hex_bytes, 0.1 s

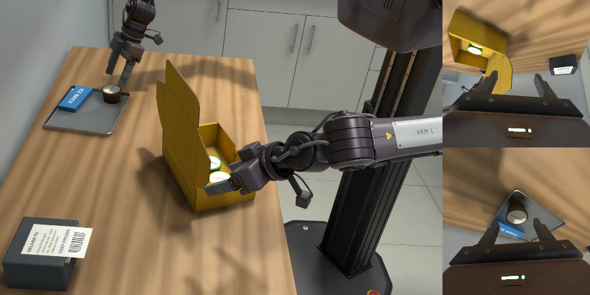R -248 703 1298, -33 92 -23, 57 0 -82, 75. L 64 605 739, -62 67 40, -55 0 -84, 80. Base. Camera 784, 6 58 81, 100 -10 0

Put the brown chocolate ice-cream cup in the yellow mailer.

80580787C80080080052580080080080080080046B800800800
